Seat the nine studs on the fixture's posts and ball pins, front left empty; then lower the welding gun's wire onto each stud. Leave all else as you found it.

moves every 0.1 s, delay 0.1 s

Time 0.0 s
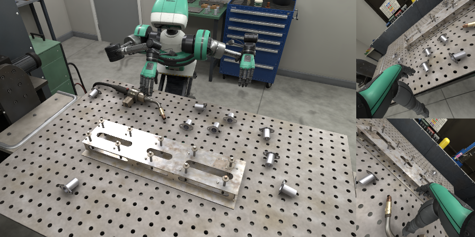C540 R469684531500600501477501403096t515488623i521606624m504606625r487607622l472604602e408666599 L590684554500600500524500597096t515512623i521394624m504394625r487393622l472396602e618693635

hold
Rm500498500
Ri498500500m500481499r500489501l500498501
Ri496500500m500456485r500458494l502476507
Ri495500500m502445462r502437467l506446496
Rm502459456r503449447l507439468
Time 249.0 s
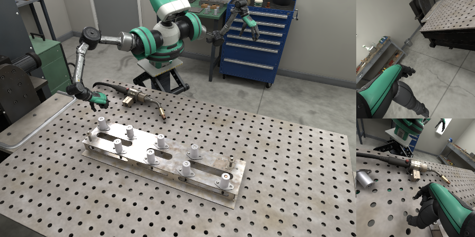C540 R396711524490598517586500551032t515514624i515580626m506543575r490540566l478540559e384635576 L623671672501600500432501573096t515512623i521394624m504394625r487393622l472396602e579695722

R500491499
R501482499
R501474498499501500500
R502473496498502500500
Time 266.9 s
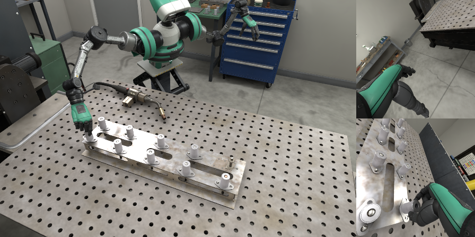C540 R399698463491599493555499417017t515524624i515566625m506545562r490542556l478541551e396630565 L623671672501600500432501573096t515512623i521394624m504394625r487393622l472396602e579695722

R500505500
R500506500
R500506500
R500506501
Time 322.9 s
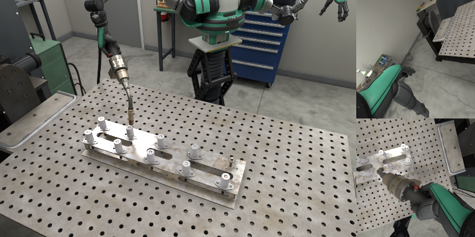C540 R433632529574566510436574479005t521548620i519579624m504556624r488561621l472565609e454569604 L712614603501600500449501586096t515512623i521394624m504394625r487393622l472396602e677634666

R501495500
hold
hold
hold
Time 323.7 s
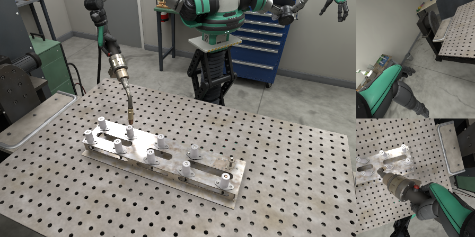C540 R433629528574567510436574479005t521548620i518579624m504556624r488561621l472565609e454569604 L712614603501600500449501586096t515512623i521394624m504394625r487393622l472396602e677634666

R533479483498497501500e498500495
R542483477499496501500e496505492
R546488474498495501500e492512489
R544492475498495501500e493511487
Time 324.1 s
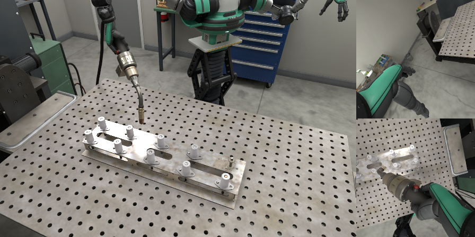C540 R447624521574566514437574476005t521548620i519579624m504556624r488561621l472565609e454569602 L712614603501600500449501586096t515512623i521394624m504394625r487393622l472396602e677634666

R537495479498496501500e496505486
R530499484e499500487
R522500490498499501500e499500490
R516499493497499501500e499501493
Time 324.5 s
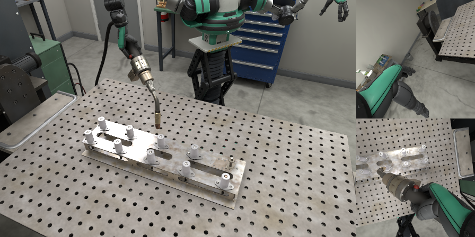C540 R461625512573566518439575473005t521548620i519579624m504556624r488561621l472565609e452571596 L712614603501600500449501586096t515512623i521394624m504394625r487393622l472396602e677634666

R508497497e500500497
Re500499499
hold
hold
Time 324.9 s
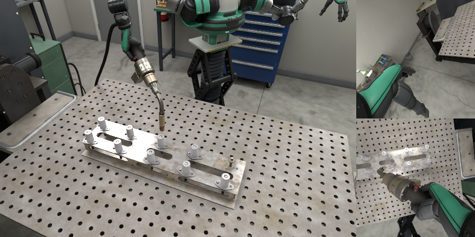C540 R464626511573566519439574472005t521548620i519579624m504556624r488561621l472565609e452572595 L712614603501600500449501586096t515512623i521394624m504394625r487393622l472396602e677634666

hold
hold
hold
hold
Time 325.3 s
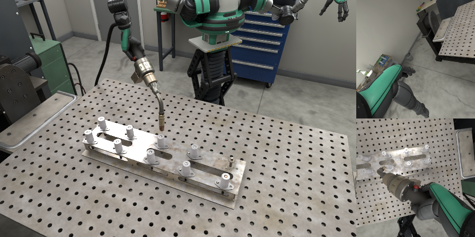C540 R463626511573566519439574472005t521548620i519579624m504556624r488561621l472565609e452572595 L712614603501600500449501586096t515512623i521394624m504394625r487393622l472396602e677634666

hold
hold
R502500501
R503505502
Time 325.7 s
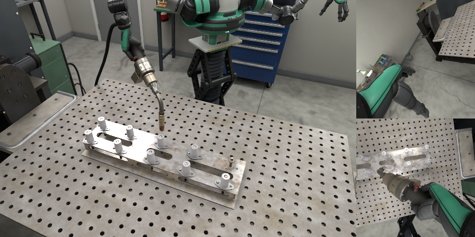C540 R464626511573566519439574472005t521548620i519579624m504556624r488561621l472565609e452572595 L712614603501600500449501586096t515512623i521394624m504394625r487393622l472396602e677634666

R503507502
R502504501
R501502501
R501500501
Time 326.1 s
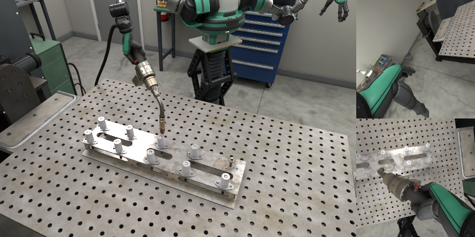C540 R464631511572566519439574472005t521548620i518579624m504556624r488561621l472565609e451572595 L712614603501600500449501586096t515512623i521394624m504394625r487393622l472396602e677634666

hold
hold
hold
hold
R501490500
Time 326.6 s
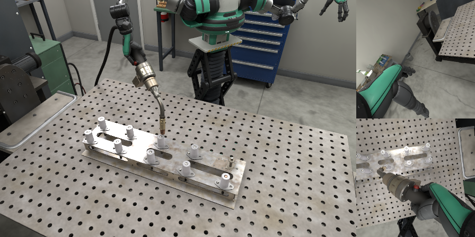C540 R464632511573566518439574472005t521548620i519579624m504556624r488561621l472565609e451573595 L712614603501600500449501586096t515512623i521394624m504394625r487393622l472396602e677634666

R503484499
R511479495498499501500
R521478490
R534481483498498501500
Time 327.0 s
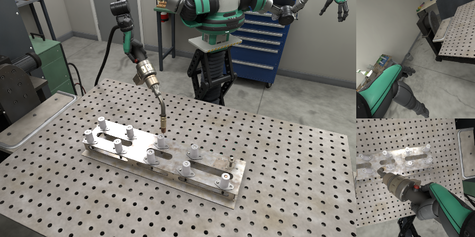C540 R468626509572566519440574471005t521548620i518579624m504556624r488561621l472565609e451572593 L712614603501600500449501586096t515512623i521394624m504394625r487393622l472396602e677634666

R543484478498497501500
R548489475498496501500
R546492475498496500500
R539496479498497500500
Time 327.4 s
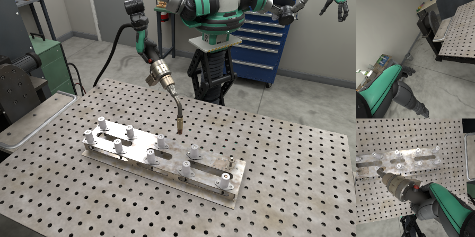C540 R484624501571566523441574469005t521548620i519579624m504556624r488561621l472565609e452572584 L712614603501600500449501586096t515512623i521394624m504394625r487393622l472396602e677634666

R531498484497498500500
R522500489497499501500
R516499493
R509497497
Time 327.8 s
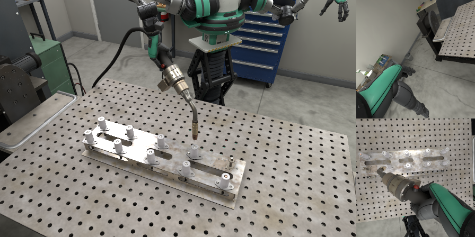C540 R495626494570566526442575467005t521548620i519579624m504555624r488561621l472565609e453575574 L712614603501600500449501586096t515512623i521394624m504394625r487393622l472396602e677634666

hold
hold
R500494501
hold
